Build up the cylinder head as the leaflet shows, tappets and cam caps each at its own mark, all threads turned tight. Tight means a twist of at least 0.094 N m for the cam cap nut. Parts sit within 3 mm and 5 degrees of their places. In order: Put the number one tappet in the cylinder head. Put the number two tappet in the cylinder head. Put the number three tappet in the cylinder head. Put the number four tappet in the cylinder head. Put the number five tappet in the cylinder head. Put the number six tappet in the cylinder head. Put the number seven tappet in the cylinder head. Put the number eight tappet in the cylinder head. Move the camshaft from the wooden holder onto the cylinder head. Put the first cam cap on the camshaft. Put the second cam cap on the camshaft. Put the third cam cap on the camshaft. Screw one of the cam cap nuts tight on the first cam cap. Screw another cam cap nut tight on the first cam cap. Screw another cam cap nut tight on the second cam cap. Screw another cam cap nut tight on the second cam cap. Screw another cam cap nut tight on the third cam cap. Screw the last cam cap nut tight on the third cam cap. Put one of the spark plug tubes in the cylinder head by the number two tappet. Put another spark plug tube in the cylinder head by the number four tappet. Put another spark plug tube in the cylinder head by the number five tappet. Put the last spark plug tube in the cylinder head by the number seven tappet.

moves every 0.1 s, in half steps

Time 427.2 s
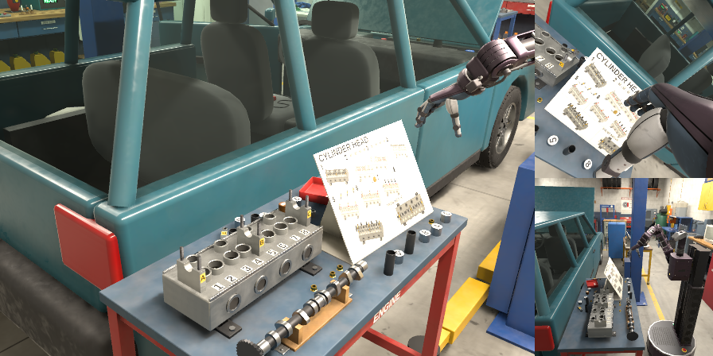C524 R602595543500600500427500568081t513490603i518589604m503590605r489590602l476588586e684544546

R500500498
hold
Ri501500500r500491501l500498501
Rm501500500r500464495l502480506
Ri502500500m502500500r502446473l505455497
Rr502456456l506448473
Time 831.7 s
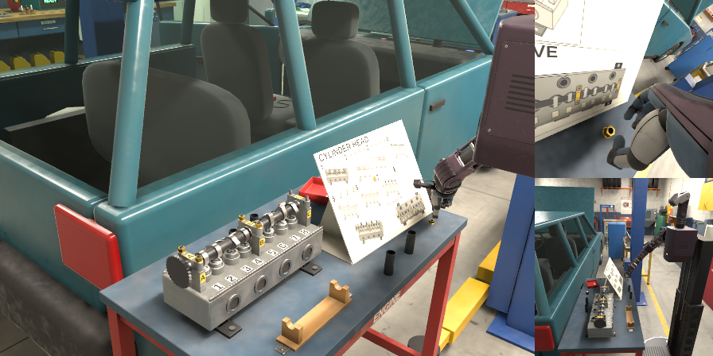C524 R626679591499600500528500596014t514521590i514558592m506536562r492534555l482533550e653582541

hold
hold
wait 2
R496498500
R496498502
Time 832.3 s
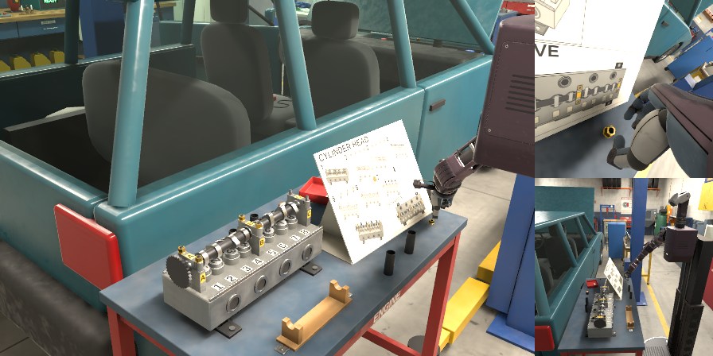C524 R626679591500600500528500596014t514521590i514558592m506536562r492534555l482533550e653582541

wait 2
R498498498
hold
R500498498500504500500
R502500498498510498500e490500504
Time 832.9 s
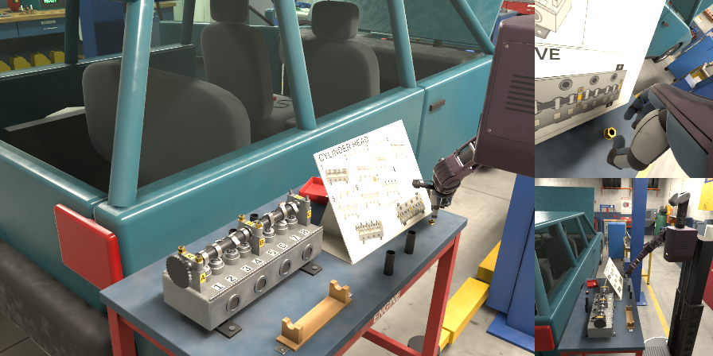C524 R626678591500600500528500596014t514521590i514558592m506536562r492534555l482533550e653582541

R502510498498514498500
R500522500500512500500
R500536498
R500540500
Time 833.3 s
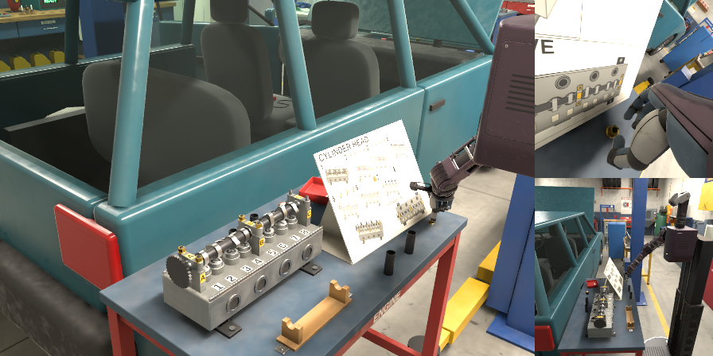C524 R626682591500600499535501594014t514521590i514558592m506536562r492534555l482533550e649585540

R500534498
hold
hold
hold
Rt501505500i501495500
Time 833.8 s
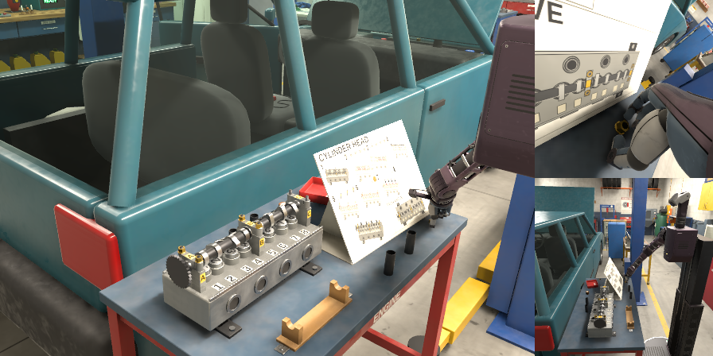C524 R626687591500600500535500594014t514521590i514558592m506536562r492534555l482533550e645589538

hold
Ri501495500
Ri500495500
Rt500501500i500495500
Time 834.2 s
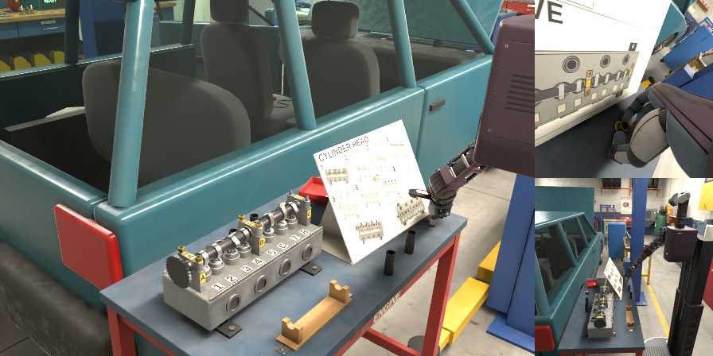C524 R626687591500600500535500594007t515525590i515553592m506536562r492534555l482533550e646589538

Rt500498500i500495500
Rt500496500i501495500
Rt500500499i500499499
Rt500504499i500498498m500500498r500500498l500500499
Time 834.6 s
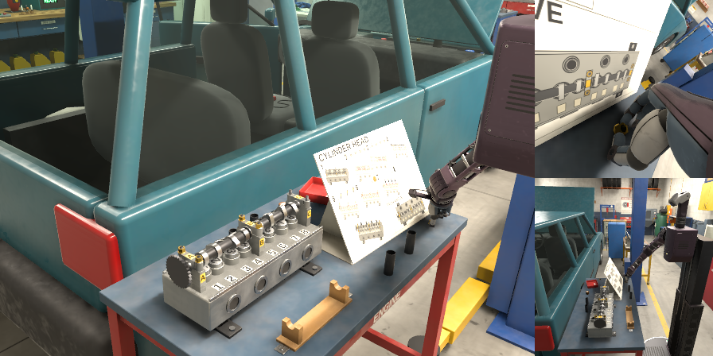C524 R626687591500600500535500594007t515523590i515548592m506536562r492534555l482533550e646589538

Ri500499498m500500497l501500498
R496486496i500497499r500500497
R488460490500496498500m500500497l501500498
R470436478500484498500t500503499m500500497r500500498l500500498
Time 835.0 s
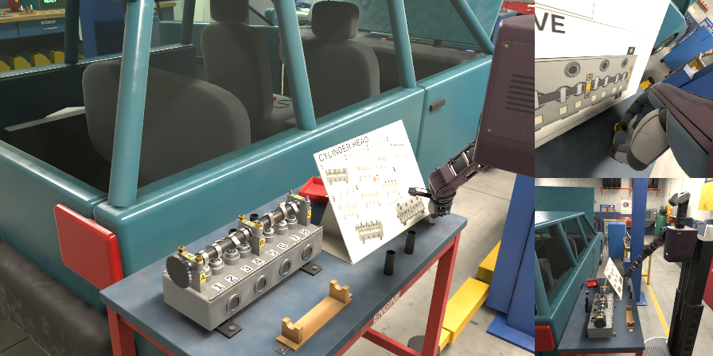C524 R626684591500600500534500594004t514526590i515548592m506537559r492534553l483533548e648587539

R445432455500462500500i501496498r500500498
R423438437500446500500m500500498l500500498e534452521
R411446429500438500500
R405448426500436500500
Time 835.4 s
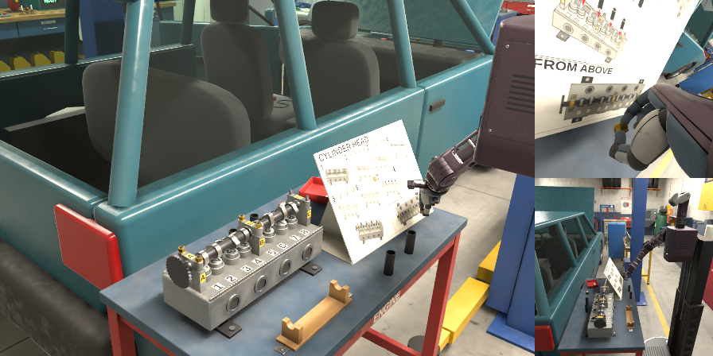C524 R613672581501600500505500600004t514526590i516548592m506537556r492534551l482533546e655578543

R405450426498436500500r500501499l500501499
R405450426498436502500
R407450428500436502500
R407450426500436500500
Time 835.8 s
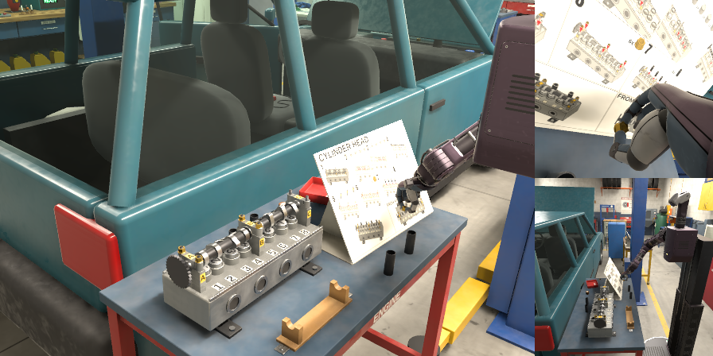C524 R596662567500600500464500593004t514526590i516548592m506537556r492535550l482534545e656574545

R405450426500438500500e480488516
R405450426498438500500
R405450426498438500500
R405450428500436500500
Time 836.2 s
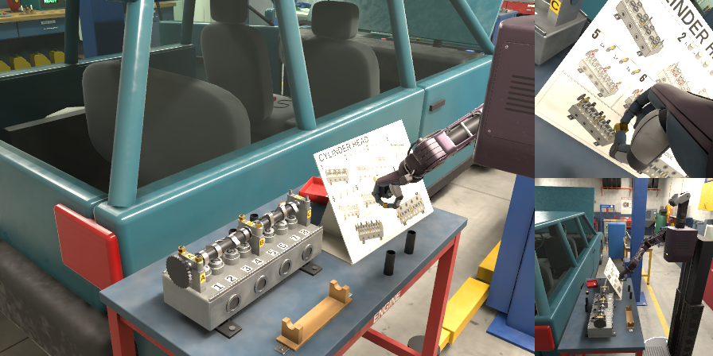C524 R578653553501600500429500571004t514526590i516548592m506537556r492535550l482534545e651573548

R403450434500436502500
R399448444500434502500
R393448458500434500500e424476527
R386450472500434500500
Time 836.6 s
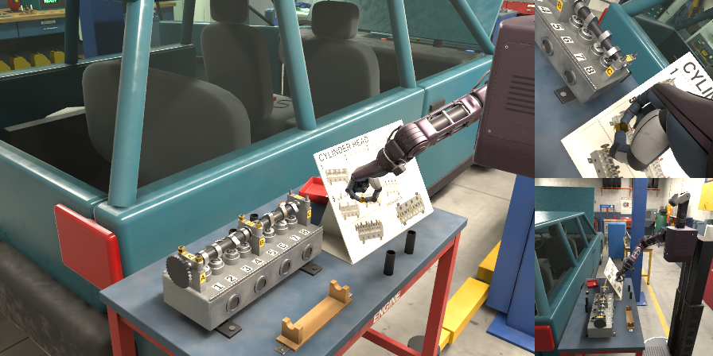C524 R559643542500600501406500535004t514526590i516548592m506537556r492535550l482534545e640571551

R382454490500434500500
R386458500498438500500
R396464506500440500500
R406472508500446500500
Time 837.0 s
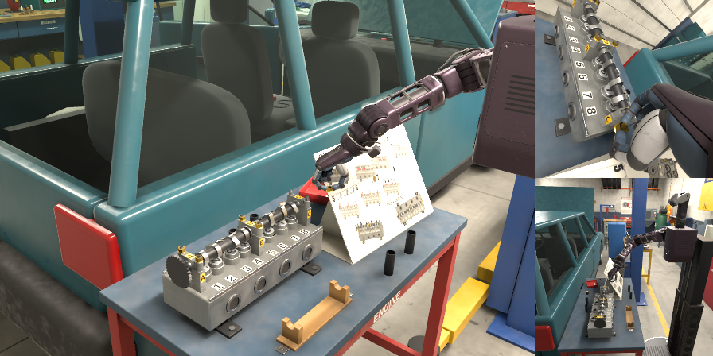C524 R538636541500600500400500494004t514526590i516548592m506537556r492535550l482534545e619562555

R430500507500462502500
R456528503500480502500
R484536498
hold
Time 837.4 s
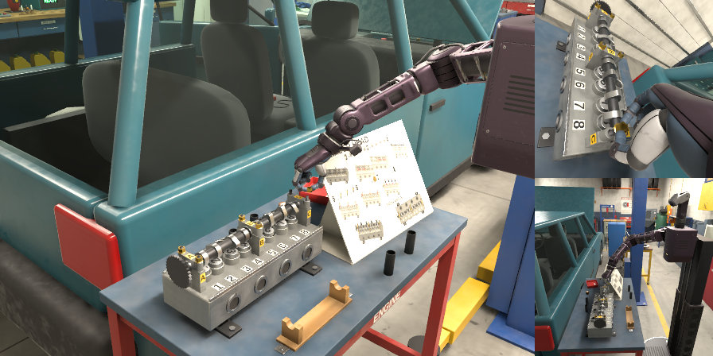C524 R527639542500600500403500476004t514526590i516548592m506537556r492535550l482534545e607561553

hold
R500500496
hold
hold
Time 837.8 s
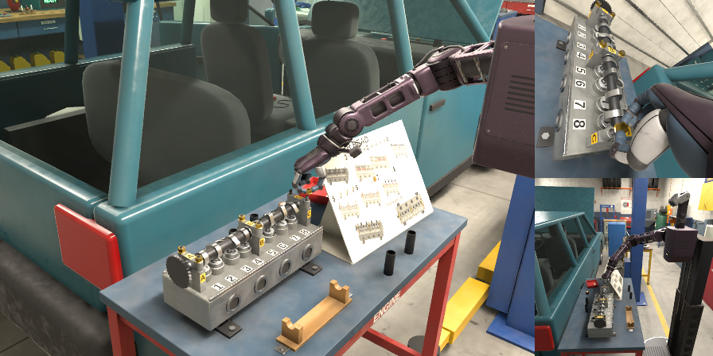C524 R527639542499600500403499476004t514526590i516548592m506537556r492535550l482534545e607562553

R498500498
R494500498
R494502498
R498502498
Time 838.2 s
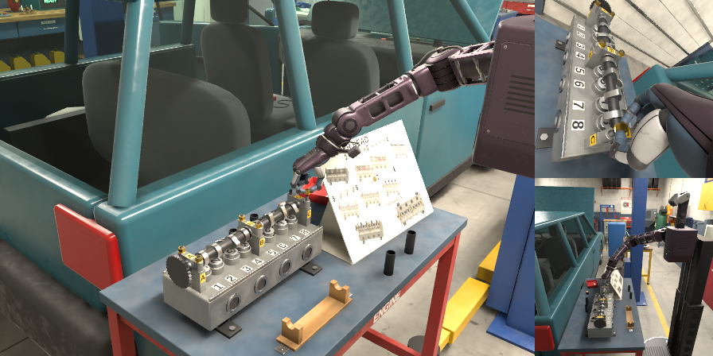C524 R526639543499600500403500476004t514526590i516548592m506537556r492535550l482534545e606562552

R500506498
R500508498500500502500
R500512498
R502512498
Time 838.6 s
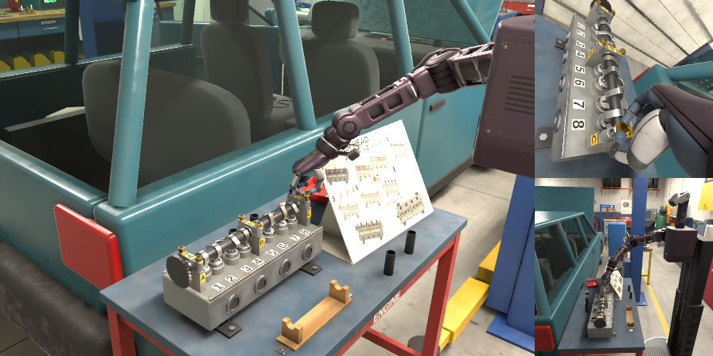C524 R526641543499600500403499476004t514526590i516548592m506537556r492535550l482534545e606563552

R502512496
R500512496500502500500
R500508498500516498500e492492500
R500504498500530498500
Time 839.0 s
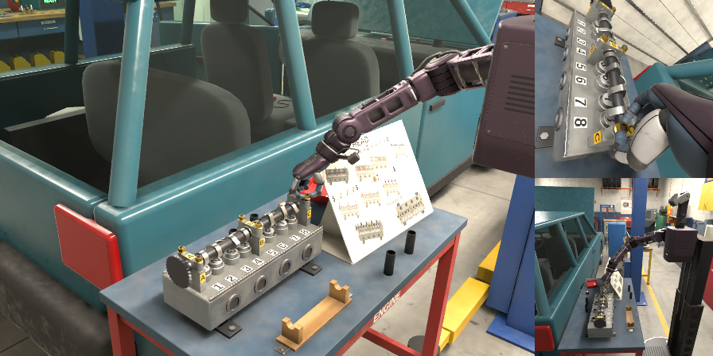C524 R527643543499600500402499479004t514526590i516548591m506537556r492535550l482534545e605564551

R500502496500538500500
R500502496500542500500
R500502498500544500500
R500502498500542500500
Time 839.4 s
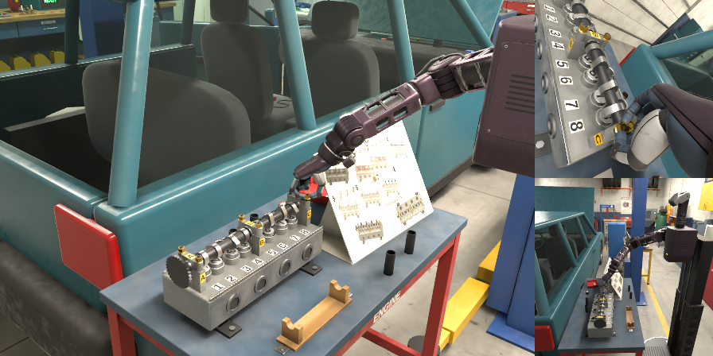C524 R527643543499600500400499506004t514526590i516548591m506537556r492535550l482534545e608567551

R500500498502528500500t502503499i500497499
hold
hold
hold
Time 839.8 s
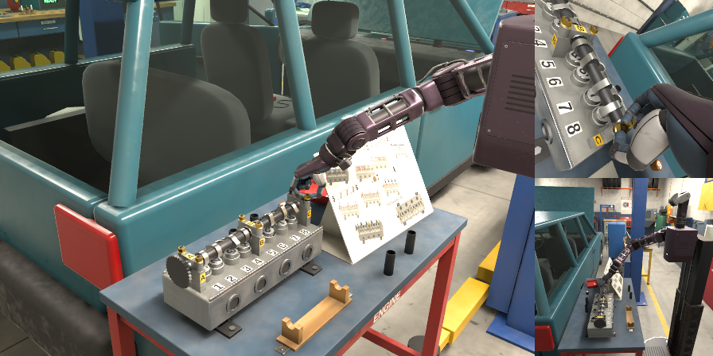C524 R527643543499600501402499518004t515526590i515548592m506537556r492535550l482534545e610570550

R502500498t500502499i500498499
R502498496498500498500t499500500i500500501
R492498486t500498500i500502500
R486500478t500497500i500502499
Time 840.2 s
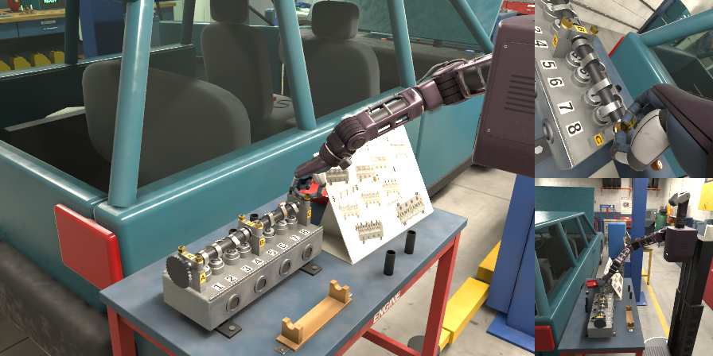C524 R527643542500600500402500518005t514525590i515549592m506537556r492535550l482534545e609570550

R498500476i500502499
R520498486
R530498516t500501500i499503500m500500502r500500502l500500501
R521500540t500502500m500500504r500499502l500500502e516482512
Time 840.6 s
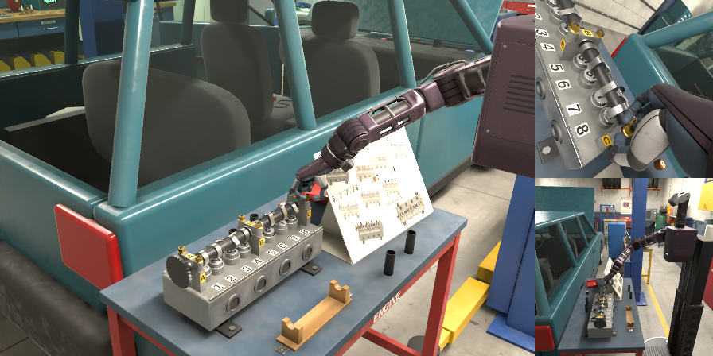C524 R528643540500600499402500517009t514523590i515552591m506537556r492535550l482534545e611571550

R495500544m500500504r500498503l500500503e492482506
R480502530r500500502e476488500
R472500486m500500502r500500502e474504492
R481498456l500500501e484512490
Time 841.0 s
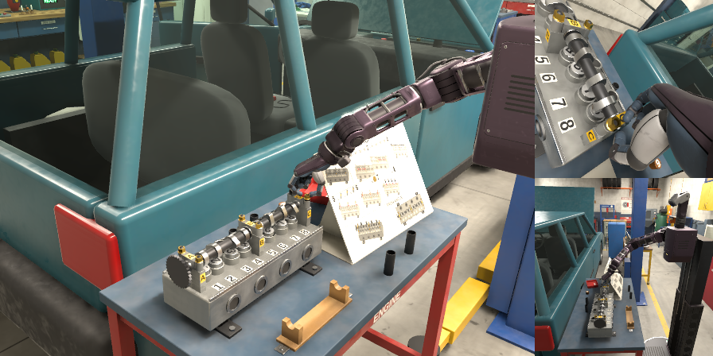C524 R526643546500600500402500518008t514525590i515554591m506536560r492534553l482534548e608569550

R505498452m500500502r500500502l500500501e508512496
R521496468500500502500t503502500
R526500510t503502500l500499501
R517500540t501501500l500499501
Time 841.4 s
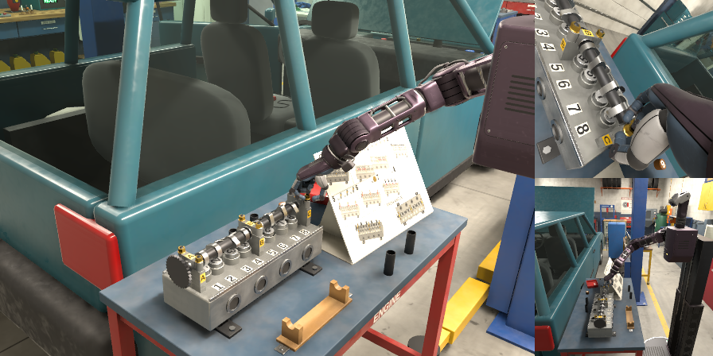C524 R529643540500600500402500518007t514525590i515554591m506536562r492534555l482534549e611570550

R495500544
R480500526
R472500484i500499500
R481498454
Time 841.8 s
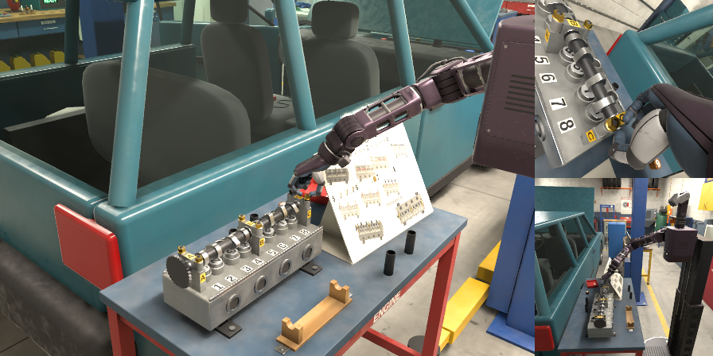C524 R526643546500600500402500518007t515526590i515554591m506536562r492534555l482533549e608569550

R505498452
R523498466
R526500510
R517500540
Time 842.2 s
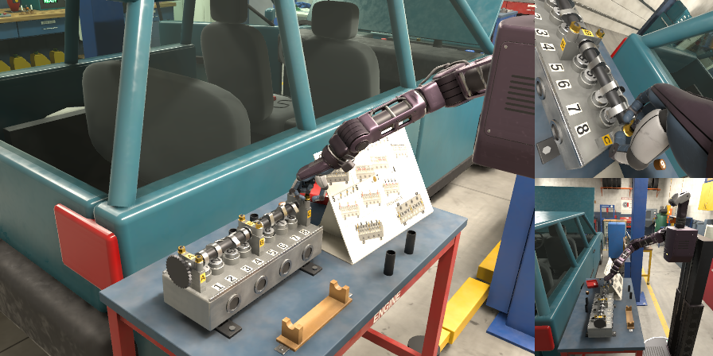C524 R529643540500600500402500518007t515525590i515554592m506536562r492534555l482533549e611571550

R495500544
R480500524e474486500
R472498482
R481498454
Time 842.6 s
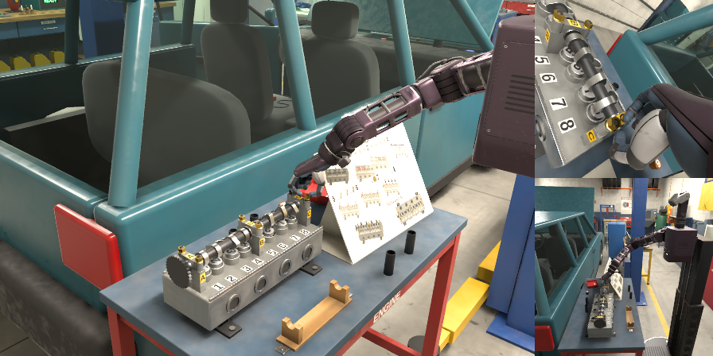C524 R526643545500600500402500518007t515525590i515554592m506536562r492534555l482533549e608569550

R505500452
R523500466
R526500508t503502500
R517498540
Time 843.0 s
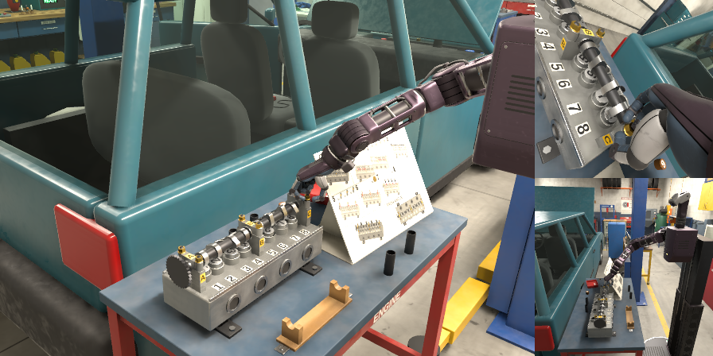C524 R528644540500600500402500518007t514525590i515554592m506536562r492534555l482533549e611570550

R495498544
R480500528
R472500484t499500500
R481498454
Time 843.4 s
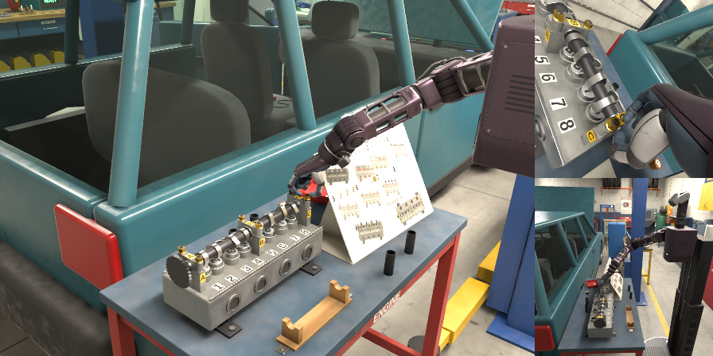C524 R526644546500600500402500518007t515526591i515554592m506536562r492534555l482533549e608569550

R505498452
R522498470t504502499
R528500510t503503499
R517500540t501501499
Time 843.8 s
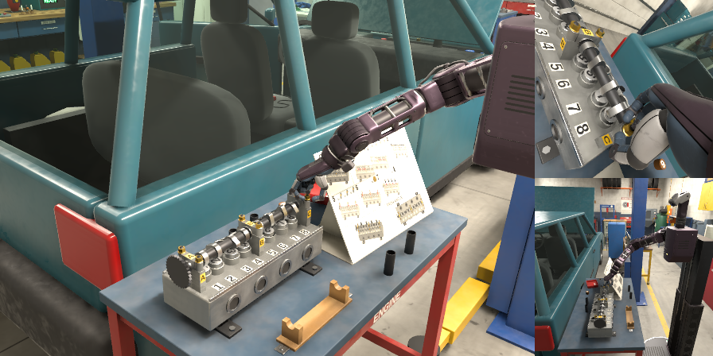C524 R528643540500600500402500518008t514525591i515554592m506536562r492534555l482533549e611571550

R495500544
R480500526i500497499e474486500
R472500484
R481498454
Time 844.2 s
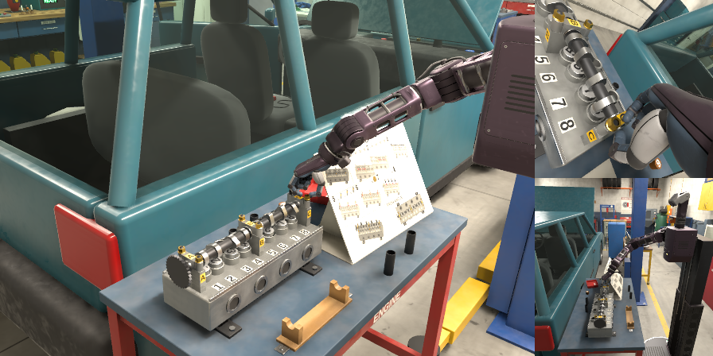C524 R527644546500600499402500518007t515526590i515553592m506536562r492534555l482533549e608569550

R505500452
R523498468
R526500510t503502500
R517500540t501501500
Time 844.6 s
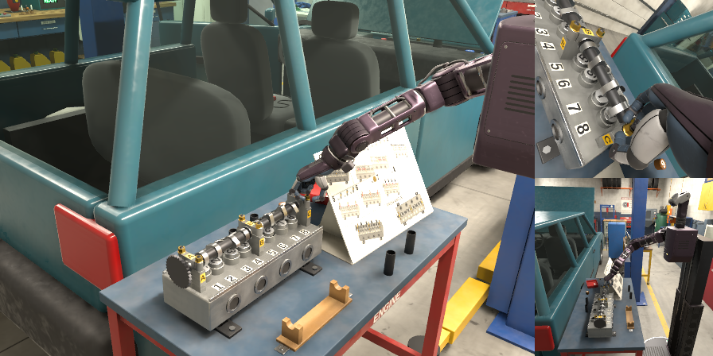C524 R529644540500600500402500518007t515525590i515553592m506536562r492534555l482533549e611570550

R495500544
R480500528
R472498484
R481498454
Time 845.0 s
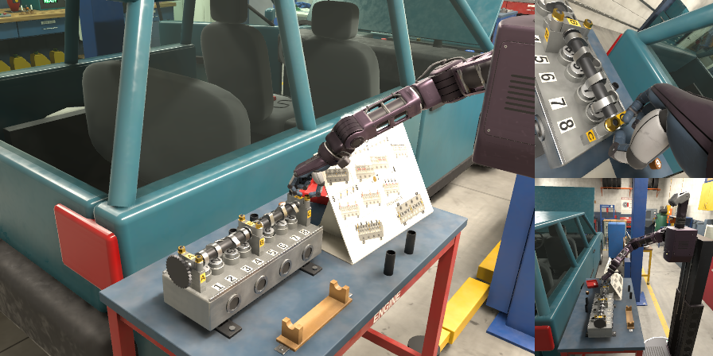C524 R526644546500600500402500518007t515526590i515553592m506536562r492534555l482533549e608569550

R505498450
R523498466
R526500508t503502499
R521500540e518480512
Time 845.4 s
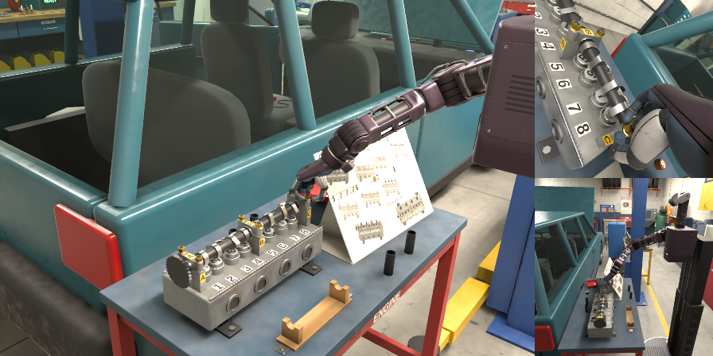C524 R528644540500600500402500518007t515526590i515553592m506536562r492534555l482533549e611571550

R511500540
R510500526t499500500
hold
hold
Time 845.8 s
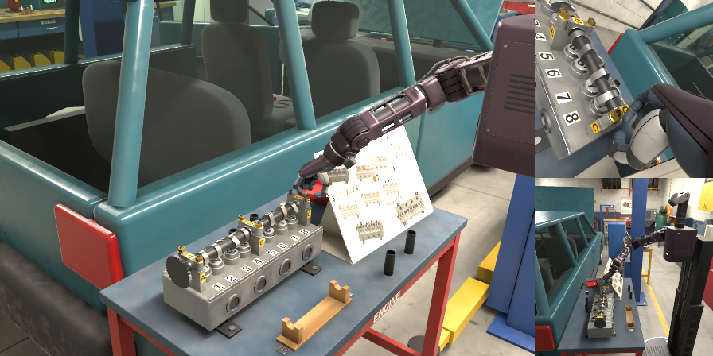C524 R530644546500600499402500518007t515526590i515553592m506536562r492534555l482533549e612568551

hold
hold
R500500498
R502500498
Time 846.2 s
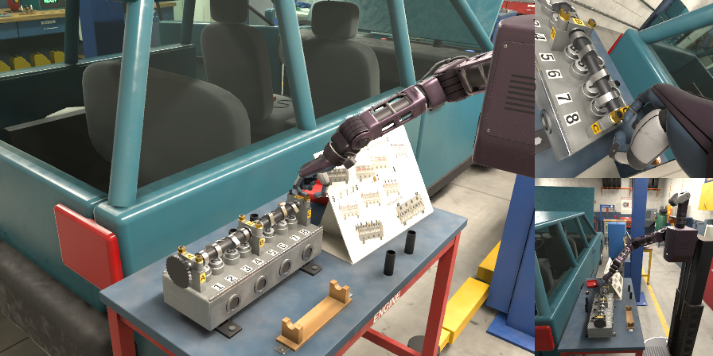C524 R530644546500600500402500518007t514526590i515553592m506536562r492534555l482533549e612568551

hold
hold
R500500496
hold
hold
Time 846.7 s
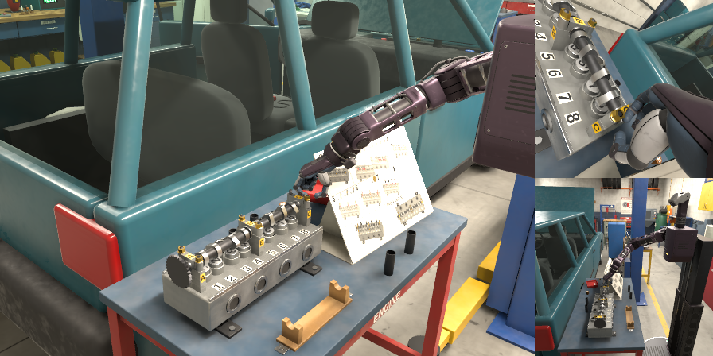C524 R530644546500600500402500518007t514526590i515553592m506536562r492534555l482533549e612569551

R484498500
R470496500
R466496477
R481498456
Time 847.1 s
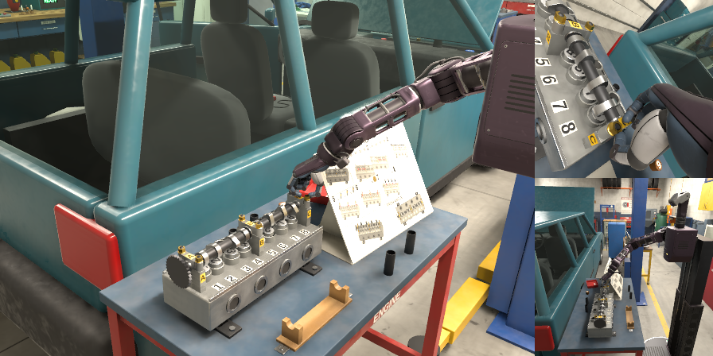C524 R526644544500600500402500518009t511524591i515553592m506536562r492534555l482533549e608569550

R507500454
R523498468t505502500
R528498510t504503499
R519498540t501501500
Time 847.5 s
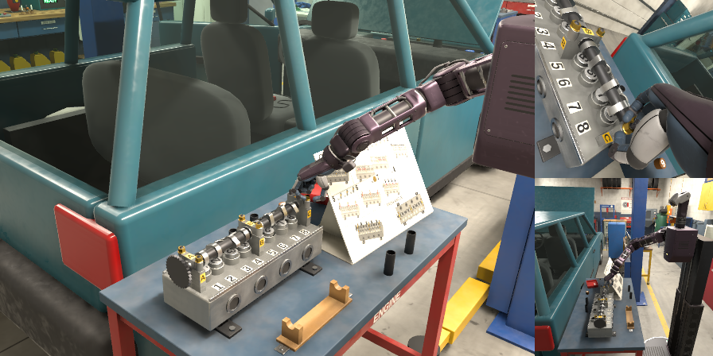C524 R529643540499600499401500517007t515526590i515554592m506536562r492534555l482533549e611570550

R495500544
R480502530
R472500484
R481498454
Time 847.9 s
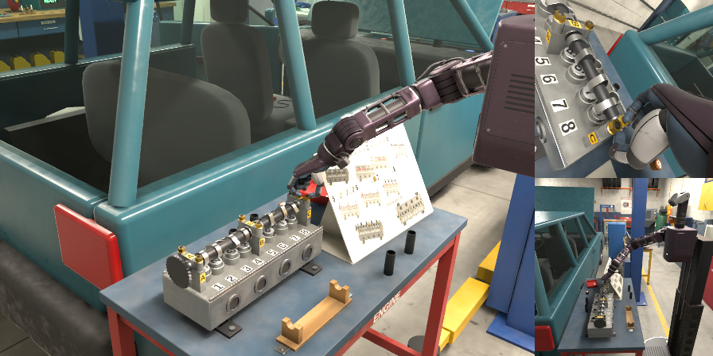C524 R526644545500600500402500518008t512525591i515553592m506536562r492534555l482533549e608569550

R505498452e504508498
R523498468
R528500510t502502499
R519500540
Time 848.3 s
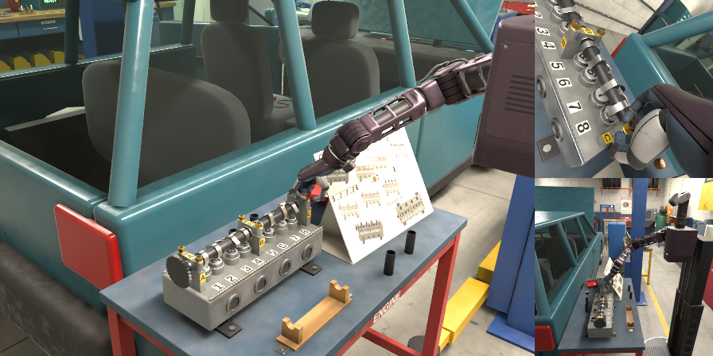C524 R529644540499600499401500517007t515526591i515554592m506536562r492534555l482533549e611570550

R495500544
R481500534
R472500486
R481498454
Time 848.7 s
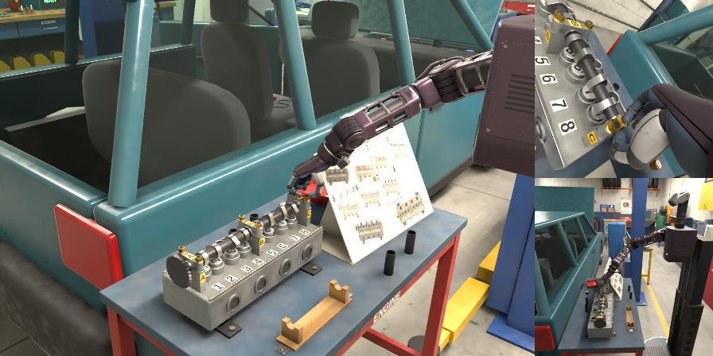C524 R526644545500600500402500518008t513525590i515553592m506536562r492534555l482533549e608569550

R505498450
R523498466
R528500510
R517500540
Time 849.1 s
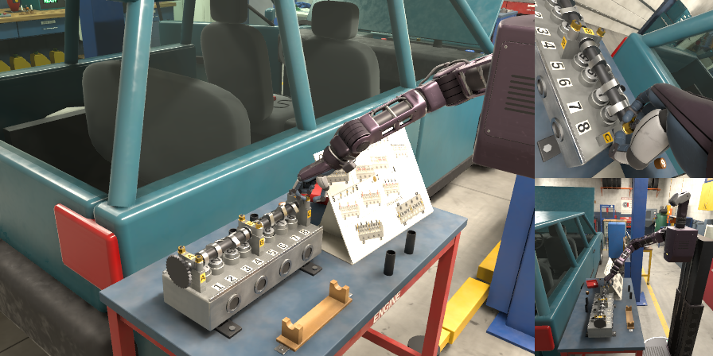C524 R529644540499600499401500517007t515526590i515554592m506536562r492534555l482533549e611570550

R495500544
R479500534502502498500
R472500486e470496494
R481498456e480506492
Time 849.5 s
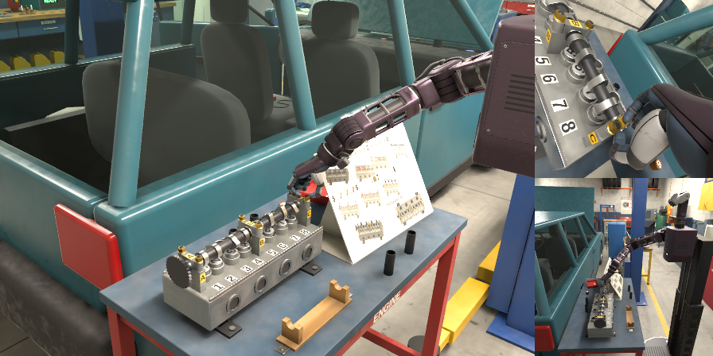C524 R526644545500600500402500518008t512525590i515553592m506536562r492534555l482533549e608569550

R505498452
R523498466
R528500510
R519500540
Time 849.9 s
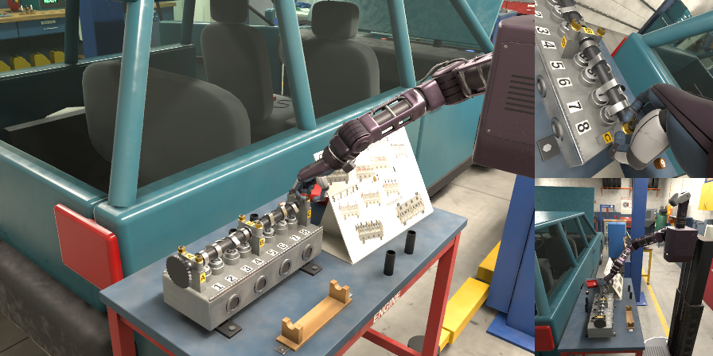C524 R529644540500600500401500517007t515526590i515554592m506536562r492534555l482533549e610570550

R495500544
R481502532
R472500486
R481498454
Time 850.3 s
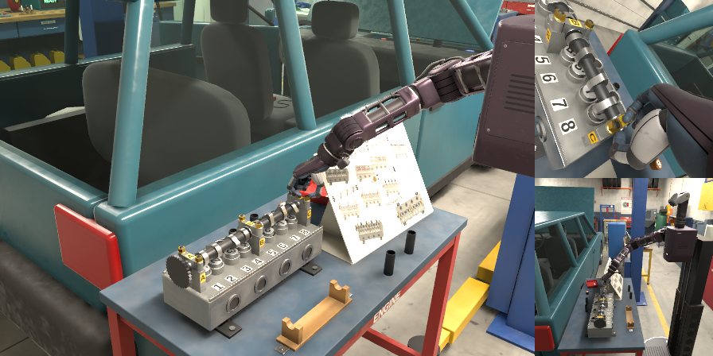C524 R526644545500600500402500518008t513525590i515553592m506536562r492534555l482533549e608569550

R505498450
R523498466
R528500510
R519500540
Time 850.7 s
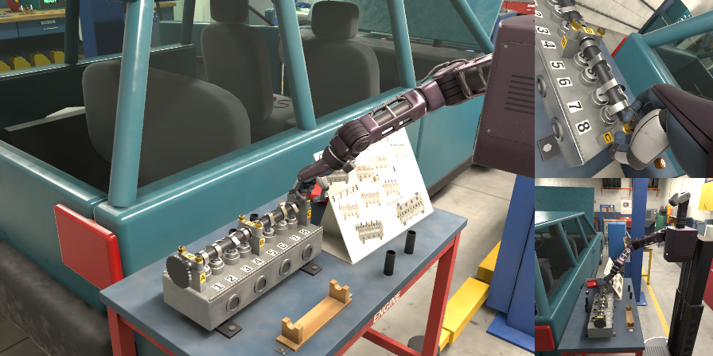C524 R529644540500600499401500517007t515526590i515554592m506536562r492534555l482533549e611570550

R495500544
R479502534e474486500
R472500486
R481498456
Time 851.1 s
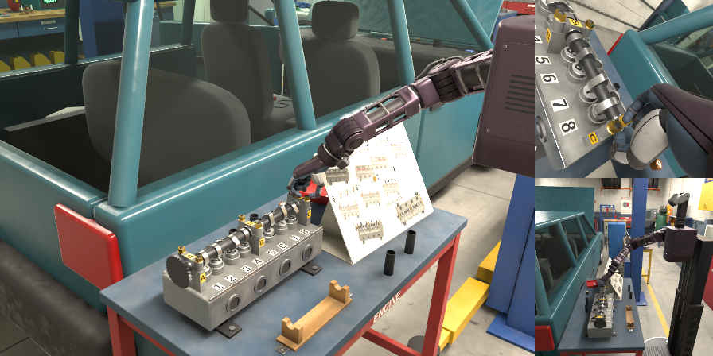C524 R526644545500600500402500518008t512525590i515553591m506536562r492534555l482533549e608568550

R505498452
R523498466
R526498508
R519500540
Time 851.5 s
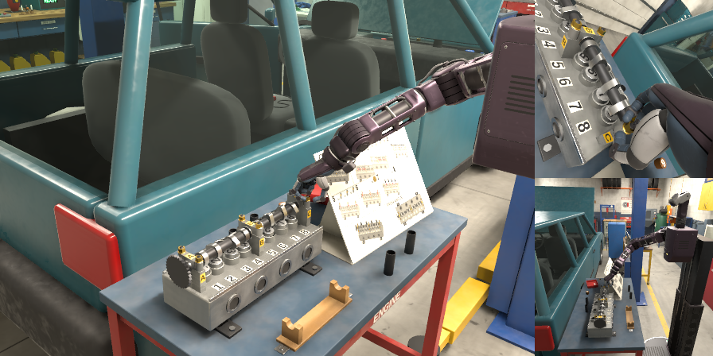C524 R529644540500600499401500517007t515526590i515553592m506536562r492534555l482533549e610570550

R495500544
R481500538
R476500498
R483500460
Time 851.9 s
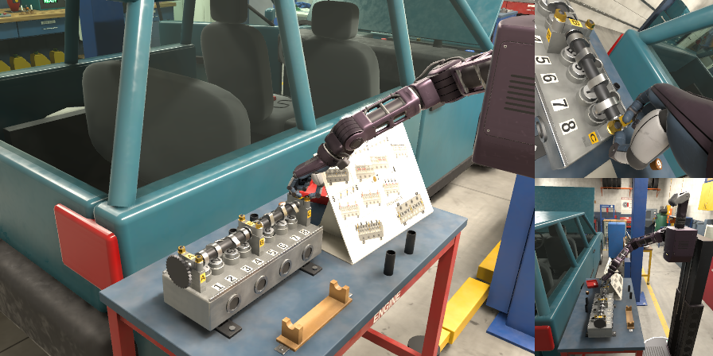C524 R526644545500600500402500518008t513524591i515553591m506536562r492534555l482533549e608569550

R505498452
R521498466
R526498508e524490510
R519500540
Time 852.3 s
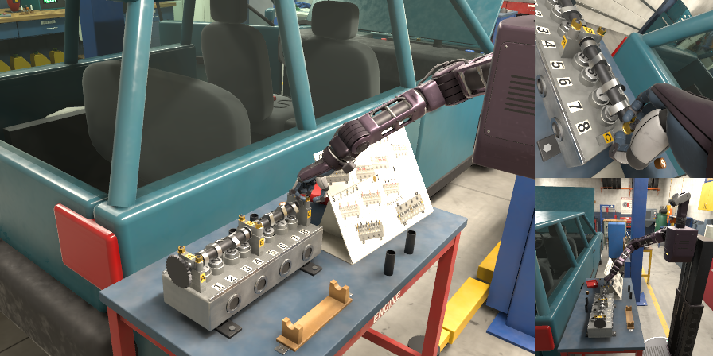C524 R529644541500600500402500517008t515526590i515555592m506536562r492534555l482533549e610570550

R501500540
R490502522
R486498490
R492498478
